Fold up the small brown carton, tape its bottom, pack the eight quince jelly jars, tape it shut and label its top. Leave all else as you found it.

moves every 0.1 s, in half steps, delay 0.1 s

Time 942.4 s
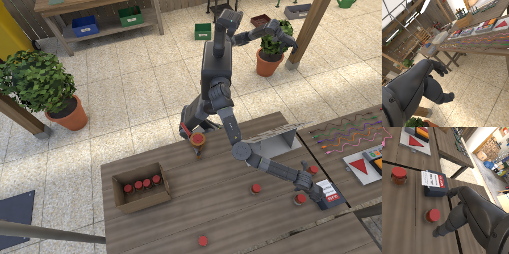C557 R644783319500600501596501472096t515488623i523606624m506607625r490540566l478539560e554732362 L655729545524597494406524523055t515488624i524418625m507418625r490460566l478461560e588738604

hold
R498494501
hold
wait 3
R498500501t500502501i500498501m500499500
R498512501t500512502i500490501m500493500
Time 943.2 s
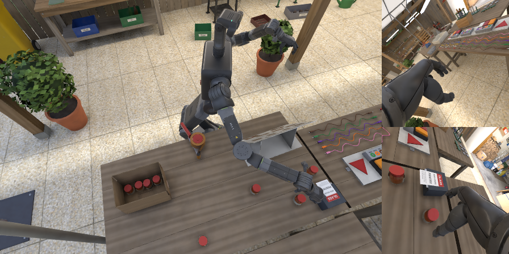C557 R644784319500600500596500472096t515488623i523606624m506607625r490540566l478539560e554733362 L655729545524597494406524523055t515488624i524418625m507418625r490460566l478461560e588738604

R498530500t500517501i500485501m500488500
R498550500i500488500m500488500
R498562500t500505500i500496500m500488500
R498564500t500503500i500496500m500495500
R498558500m500495500
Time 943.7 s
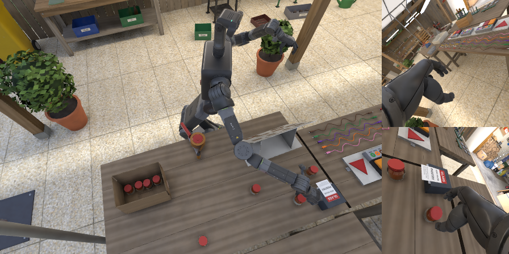C557 R644794318500600500596500472072t515504624i523591626m506590625r490540566l478539560e557737365 L655729545524597494406524523055t515488624i524418625m507418625r490460566l478461560e588738604

R498544501t500508500i500498500m500499500r500500499
R500532502t500501500i500499500m500498500
R500514502
hold
hold
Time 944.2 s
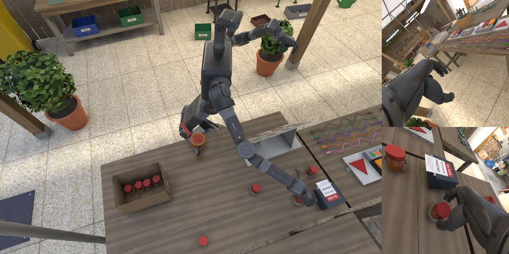C557 R644804318500600500596500472065t515507624i523587625m506588625r490540566l478539560e560740368 L656729545524597494406524523055t515488624i524418625m507418625r490460566l478461560e588738604

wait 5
Rt500505500i501495500m500494500
Rt500511500i501489500m500489500
Rt500512500i500488500m500488500
Rt500511500i500488500m500488500
Rt500509500i500495500m500495500
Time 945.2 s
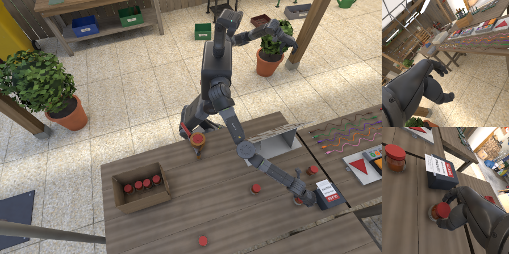C557 R644803318500600500596500472044t515517624i524576626m506576625r490540566l478539560e559740368 L655729545524597494406524523055t515488624i524418625m507418625r490460566l478461560e588738604

Rt500499500i500499500m500499500
R497496503t501506499i499497499m500497499l501500499
Rt501514497i499492498m500493497r500500497l501500497
R498496501t502520496i499490498m500491497
Rt501518496r500500497l501500497
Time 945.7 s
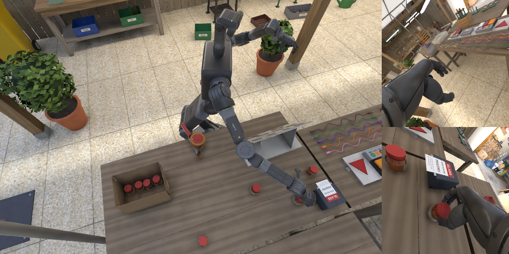C557 R644803318500600500596500472039t515519624i524573625m506573625r490540563l479539557e559740368 L655729545524597494406524523055t515488624i524418625m507418625r490460566l478461560e588738604

Rt501520495i499489498m499489497r500500497l500500498
Rl500500498
Rr500500497l500500498
hold
Rr500501497l500501498
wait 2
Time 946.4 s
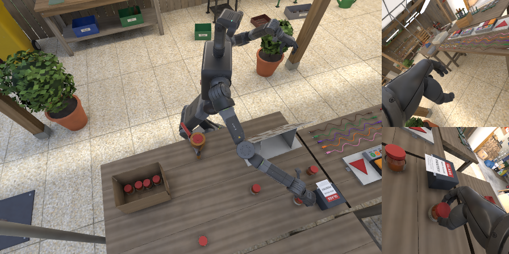C557 R644804318500600500596500472038t515520624i524573625m506573625r490540558l478540553e559740368 L656729545524597494406524523055t515488624i524418625m507418625r490460566l478461560e588738604

R500468502r500501499l500501498
R499440504
R498406510499500498500e459464467
R496388524499498498500r499501499
R494382548499496496500
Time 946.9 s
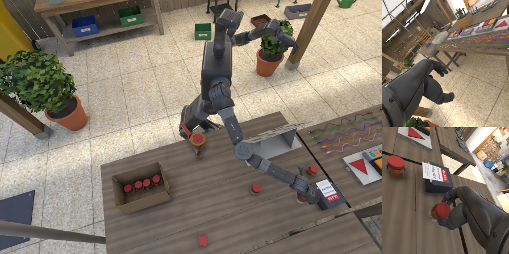C557 R644789320501600499596499473038t515520624i524573625m506573625r490542557l478541551e552734362 L656729545524597494406524523055t515488624i524418625m507418625r490460566l478461560e588738604

R496390575499492494500
R494408601499490494500
R495418614500488492500
R493428620500488492500
R495428622500488490500
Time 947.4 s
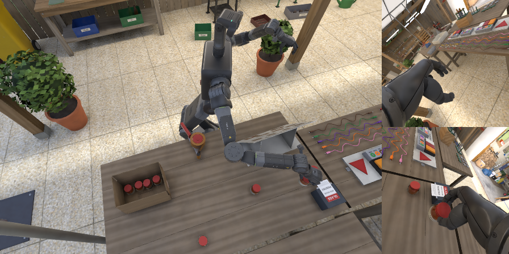C557 R643767343507600498598493480038t515520624i524573625m506573625r490542556l478541551e539725356 L655729545524597494406524523055t515488624i524418625m507418625r490460566l478461560e588738604

R495430622500488492500
R494428624502488492500
R493430622500488492500
R493430620500488490500
R495430622500488490500
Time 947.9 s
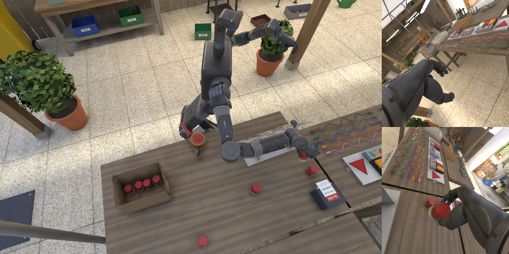C557 R642750372514599499598486490038t515519624i524573625m506573625r490542556l478541551e537721355 L655729545524597494406524523055t515488624i524418625m507418625r490460566l478461560e588738604

R495430622500488492500
R495430622500488492500e552518513
R494432618500488492500e562518517
R495438606500490492500e565514520
R495448589499490494500
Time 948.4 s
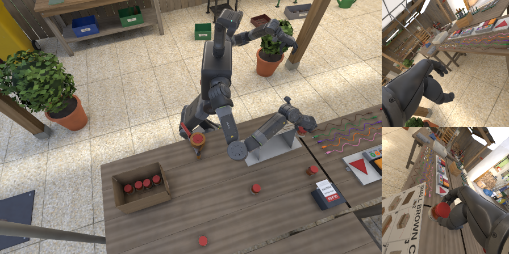C557 R641734401522598500598478499038t515519624i524573625m506573625r490542556l478541551e549725359 L655729545524597494406524523055t515488624i524418625m507418625r490460566l478461560e588738604

R495458569499492496500
R496470550501494496500
R495482528500498498500i498489498m501490498r500501499
hold
hold
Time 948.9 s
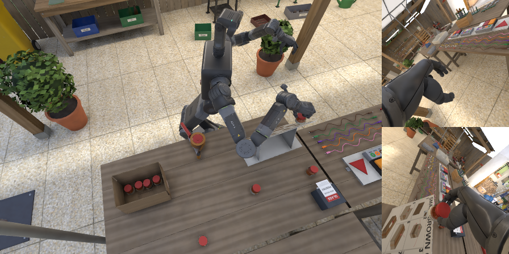C557 R641728412524597500597476503038t515519624i524573625m507573626r490543556l478541551e558727362 L656729545524597494406524523055t515488624i524418625m507418625r490460566l478461560e588738604

R498498500
hold
hold
hold
R498498500
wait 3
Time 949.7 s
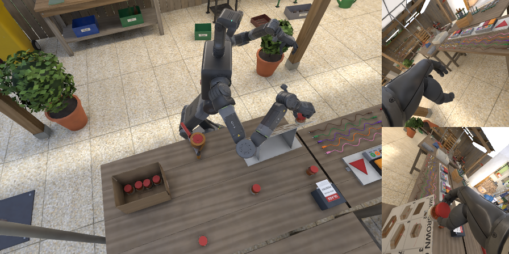C557 R641729412524597501597476503038t515519624i524573625m507573626r490543556l478541551e557727362 L655729545524597494406524523055t515488624i524418625m507418625r490460566l478461560e588738604

B499501497
B498502488
B495504475
R497496503 B493507461
B490510449
B489512437
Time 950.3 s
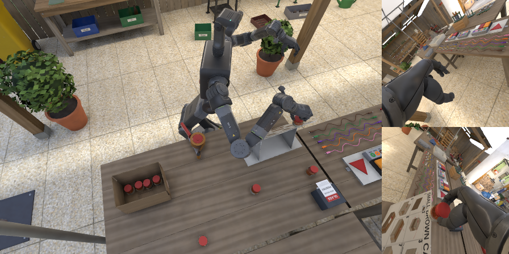C557 R632729405524597499597476495038t515519624i524573625m507573626r490543556l478541551e542727363 L658729537523597492408524531055t515488624i524418625m507418625r490460566l478461560e596738601

B487513429
B487514425
B486515420
B486515420
B486514421
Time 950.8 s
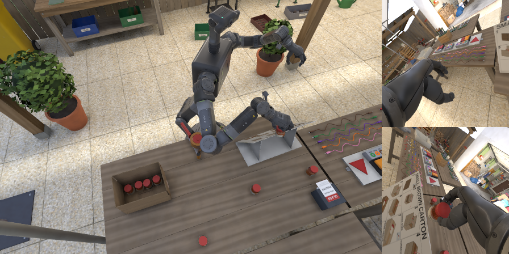C557 R601729390523597493592476470038t515519624i524573625m507573626r490543556l478541551e502727373 L660729511520597487419524554055t515488624i524418625m507418625r490460566l478461560e618738588

B487514426
B488513433
B489511442
B492508454
B494506467
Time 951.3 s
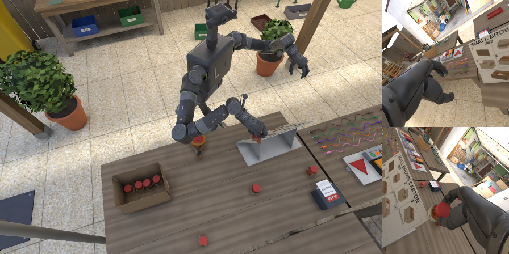C557 R570729384520597487583476449038t515519624i524573625m507573626r490543556l478541551e471727390 L656729488517597482434524571055t515488624i524418625m507418625r490460566l478461560e633738572

B497503481
hold
hold
hold
hold
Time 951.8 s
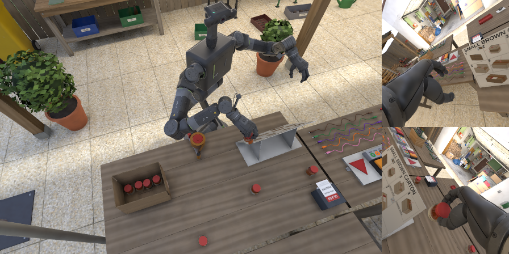C557 R564729383520597486580476445038t515519624i524573625m507573626r490543556l478541551e467727392 L654729482516597481438524574055t515488624i524418625m507418625r490460566l478461560e635738570

hold
R499472504
R499444504
R498412501
R496392501
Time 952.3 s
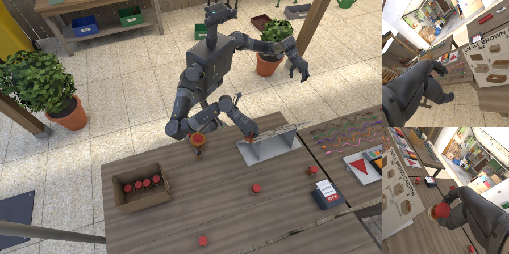C557 R564722384520597486580476445038t515519624i524573625m507573626r490543556l478541551e471724391 L654729482516597481438524574055t515488624i524418625m507418625r490460566l478461560e635738570

R483380496t501520496i499490498m499490496
R463384491501500502500
R430412477501502502500
R401446467503504503500
R380476458503504505500
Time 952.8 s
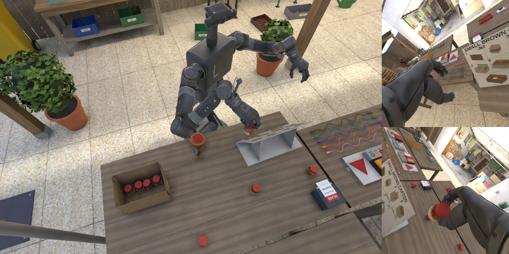C557 R555698380518597487580478444038t515519624i524572625m506572625r490543556l478541551e471713389 L655729482516597481438524574055t515488624i524418625m507418625r490460566l478461560e635738570

R375490457505504505500
R375496455505504505500
R379498458505504505500
R384498459503504505500
R392496463503504505500e361412596
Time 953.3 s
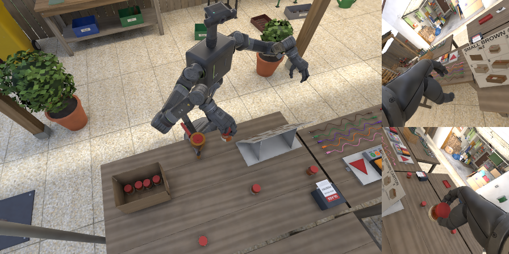C557 R525697369514599491579483441038t515519624i524572625m506572625r490543556l478541551e442708400 L654729482516597481438524574055t515488624i524418625m507418625r490460566l478461560e635738570

R392494463503504505500e379392608
R382492461503506505500e410414599
R380494458503506505500
R379496456503506505500
R381498454503504505500
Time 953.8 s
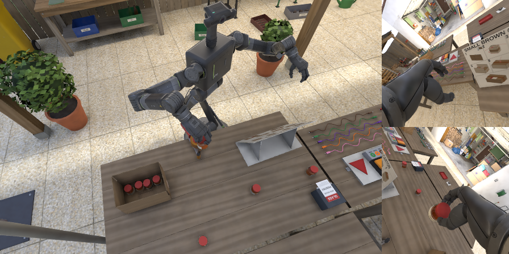C557 R496696359510599493577488437038t515519624i524572625m506572625r490543556l478541551e422691421 L654729483516597481438525574055t515488624i524418625m507418625r490460566l478461560e635738570

R379498456505504505500
R383498457504504507500
R382498459504504507500
R383496457502504507500
R381496456502504507500
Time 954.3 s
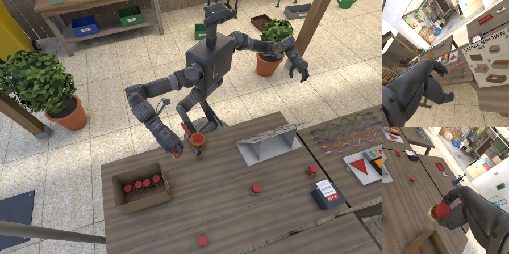C557 R466696348506600496575493435038t515519624i524572625m506572625r490543556l478541551e420690424 L654729482516597481438524574055t515488624i524418625m507418625r490460566l478461560e635738570

R385498457502504507500
R385504457504504507500
R396530462505504505500
R413562468503504505500
R446584478e492524506
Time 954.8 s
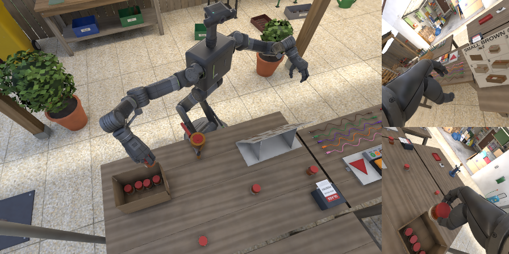C557 R437700338502600500573498432038t515519624i524572625m506572625r490543556l478541551e424690418 L654729482516597481438525574055t515488624i524418625m507418625r490460566l478461560e635738570

R476586490499502504500e479522518
R494590499e474522531
R501598502e473520533
R503616503e476520529
R502610500
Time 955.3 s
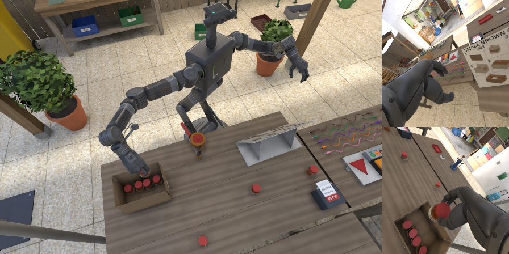C557 R432724336500600499573499431038t515519624i524572625m506572625r490543556l478541551e418696425 L654729483516597481438524574055t515488624i524418625m507418625r490460566l478461560e635739570

R502598500
R502574500
R503552503
R503524503
R504508501
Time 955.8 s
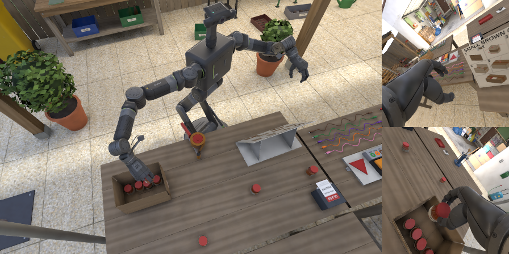C557 R431745336500600499572500431038t515519624i524572625m506572625r490543556l478541551e416699427 L654729482516597481438524574055t515488624i524418625m507418625r490460566l478461560e635738570

hold
R502496500
Rt500521495
hold
hold
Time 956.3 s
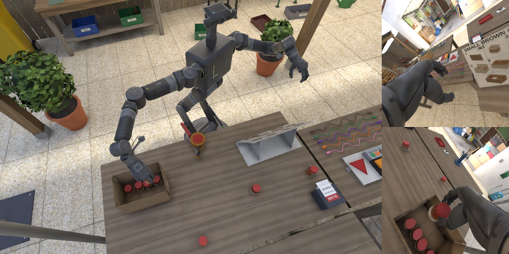C557 R431745336500600499572500431038t514519624i524572625m506572625r490543556l478541551e416699427 L654729482516597481438524574055t515488624i524418625m507418625r490460566l478461560e635738570

R506494501
hold
hold
hold
R502496499500510500500
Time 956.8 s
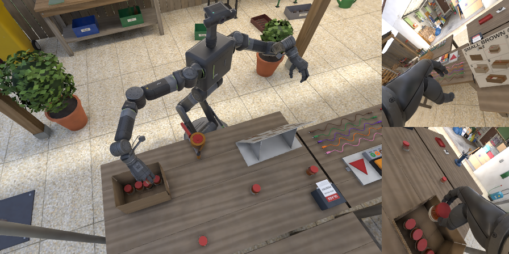C557 R432745336500600499572500431038t514519624i524572625m506573625r490543556l478541551e416699427 L654729482516597481438524574055t515488624i524418625m507418625r490460566l478461560e635738570

R502496499500522500500
R500496500500536500500
R500494500500544500500
R500494500500550500500
R500496498500552500500
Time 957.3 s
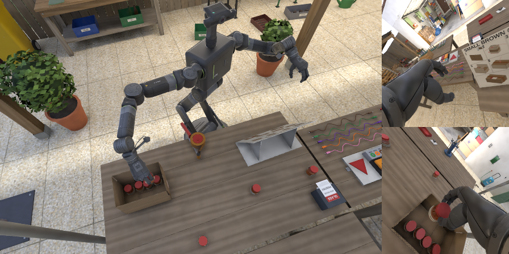C557 R431745335500600500549500413038t514519624i524572625m506573625r490543556l478541551e414695432 L654728483516597481438525574055t515488624i524418625m507418625r490460566l478461560e635738570

R500498498500554500500t502520496m500490497
R500496498500556500500
R501496496500556500500
R501500496500554500500
R503514497500554500500
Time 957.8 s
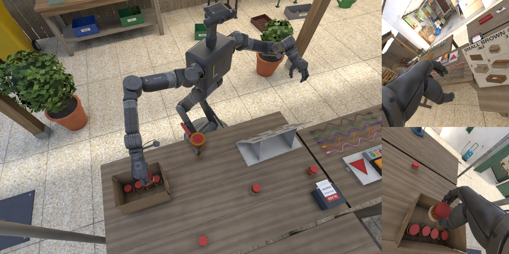C557 R431745335500600500505500400038t514519624i524572625m506572625r490543556l478541551e415684435 L654729483516597481438525574055t515488624i524418625m507418625r490460566l478461560e635738570

R507532498500552500500
R513558497500538500500
R519578497498520500500
R521590499500508498500
R519588498
